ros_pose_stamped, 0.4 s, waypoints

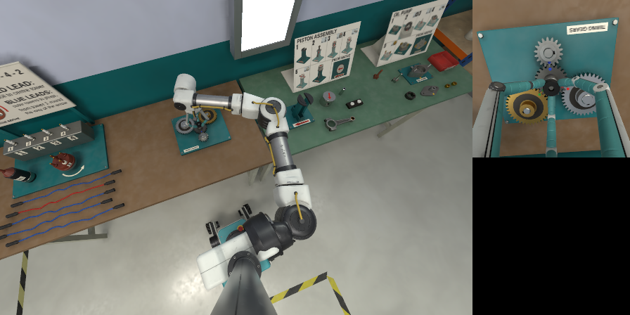R 691 -68 74, 0 0 -100, 64 77 0, 26, tips 0 -19 198, 17 10 199, -16 10 199. Base. Camera 114 -28 959, 32 -15 -93, -43 -91 0
pose: {position: {x: 0.6907, y: -0.0683, z: 0.0736}, orientation: {x: -0.342, y: -0.940, z: -0.001, w: 0.002}}
gripper: {position: 0.0260}
thumb: {thumb_x: 0.0000, thumb_y: -0.0193, thumb_z: 0.1984}
index: {index_x: 0.0167, index_y: 0.0103, index_z: 0.1990}
middle: {middle_x: -0.0165, middle_y: 0.0101, middle_z: 0.1989}
base: {forward: 0.0000, left: 0.0000, turn_left: 0.000}

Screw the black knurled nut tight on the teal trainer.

pose: {position: {x: 0.6901, y: -0.0683, z: 0.0744}, orientation: {x: -0.790, y: -0.614, z: -0.002, w: 0.002}}
gripper: {position: 0.0110}
thumb: {thumb_x: 0.0000, thumb_y: -0.0103, thumb_z: 0.1963}
index: {index_x: 0.0027, index_y: 0.0033, index_z: 0.1940}
middle: {middle_x: -0.0034, middle_y: 0.0001, middle_z: 0.1939}
